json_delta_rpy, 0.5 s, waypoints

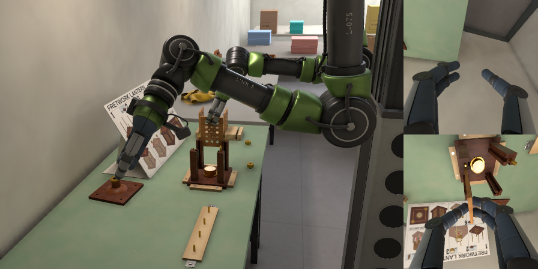R 395 -245 985, 40 9 -91, -5 100 8, 1, tips 0 -11 144, 12 8 146, -12 8 146. L 444 355 1104, 46 17 -87, -20 98 9, 40, tips 0 29 145, 12 -28 146, -12 -28 146. Base. Camera 135 976 1441, 22 -90 -38, -97 -23 -3

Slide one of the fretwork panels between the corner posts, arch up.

{"right": {"position": {"x": -0.2, "y": -0.4, "z": -72.9}, "rotation": {"roll": -0.3, "pitch": 0.4, "yaw": 0.0}, "grip": 0.00, "thumb": {"thumb_x": 0.0, "thumb_y": 7.2, "thumb_z": -3.0}, "index": {"index_x": 0.0, "index_y": -7.0, "index_z": -3.0}, "middle": {"middle_x": 0.0, "middle_y": -6.9, "middle_z": -3.0}}, "left": {"grip": 0.32, "thumb": {"thumb_x": 0.0, "thumb_y": -0.1, "thumb_z": -0.1}, "index": {"index_x": 0.0, "index_y": -0.3, "index_z": -0.1}, "middle": {"middle_x": 0.0, "middle_y": -0.1, "middle_z": -0.1}}, "base": {"forward": 0.1, "left": -0.1, "turn_left": 0.0}}
